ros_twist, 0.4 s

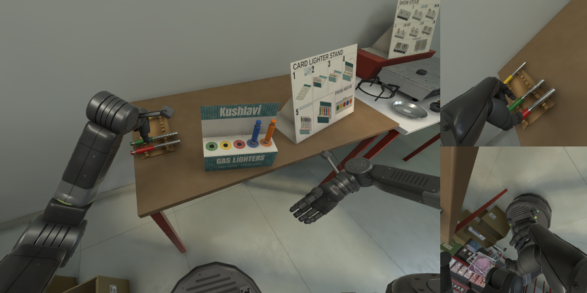R 277 -314 -22, -29 95 8, 4 10 -99, 29, tips 15 25 125, 21 69 126, 4 69 125, -13 69 121, -27 72 109. L 576 123 92, 11 4 -99, -99 -3 -11, 18, tips 16 -24 124, 15 -70 126, 6 -44 74, -10 -40 66, -22 -39 60. Base. Camera 138 -20 490, 64 -16 -75, -21 -98 3

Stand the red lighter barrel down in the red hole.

right_twist: {linear: {x: 0.000, y: 0.000, z: 0.000}, angular: {x: 0.00, y: 0.00, z: 0.00}}
right_gripper: {position: 0.030}
right_thumb: {thumb_x: 0.000, thumb_y: 0.000, thumb_z: 0.000}
right_index: {index_x: 0.000, index_y: 0.000, index_z: 0.000}
right_middle: {middle_x: 0.000, middle_y: 0.000, middle_z: 0.000}
right_ring: {ring_x: 0.000, ring_y: 0.000, ring_z: 0.000}
right_little: {little_x: 0.000, little_y: 0.000, little_z: 0.000}
left_twist: {linear: {x: 0.005, y: 0.013, z: -0.042}, angular: {x: -0.16, y: 0.14, z: 0.23}}
left_gripper: {position: 0.017}
left_thumb: {thumb_x: 0.000, thumb_y: 0.000, thumb_z: 0.000}
left_index: {index_x: 0.000, index_y: 0.000, index_z: 0.000}
left_middle: {middle_x: 0.000, middle_y: 0.000, middle_z: 0.000}
left_ring: {ring_x: 0.000, ring_y: 0.000, ring_z: 0.000}
left_little: {little_x: 0.000, little_y: 0.000, little_z: 0.000}
cmd_vel: {linear: {x: 0.000, y: 0.000}, angular: {z: 0.000}}
